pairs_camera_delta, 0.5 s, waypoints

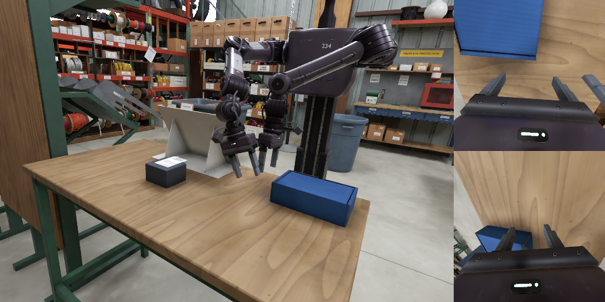R 67 71 808, 30 94 15, -79 16 59, 60. L 145 54 894, -12 97 21, -54 11 -83, 100. Base. Camera 427, 6 -95 -29

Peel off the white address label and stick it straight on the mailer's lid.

R: position x=-1 y=-1 z=+1 rotation rx=+0.0 ry=+0.0 rz=+0.1 | L: position x=-1 y=-1 z=+1 rotation rx=-0.2 ry=-0.1 rz=+0.3 | base forward=+52 left=-128 turn_left=-0.5
